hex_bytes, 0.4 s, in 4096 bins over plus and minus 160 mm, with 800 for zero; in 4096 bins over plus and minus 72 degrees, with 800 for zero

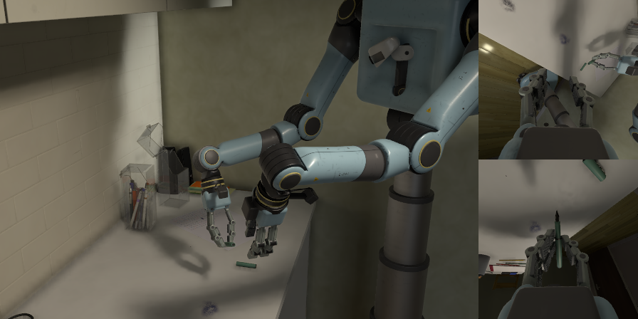R -36 631 1218, 22 90 -39, 93 -7 35, 11. L 31 496 959, -20 88 43, -31 -47 83, 42. Camera 755, 0 31 95, 100 0 0

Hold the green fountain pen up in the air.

4D97F187B7F174871DFFF6E8A07B3266A82F7C3996
